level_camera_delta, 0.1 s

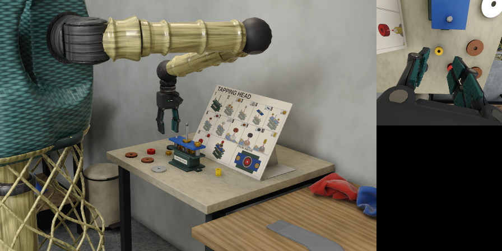R -77 591 2009, 0 100 0, -93 0 -38, 46. Base. Camera 708, 0 28 96, 100 -1 0

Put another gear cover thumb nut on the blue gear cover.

R501544499500461500500 B500500500
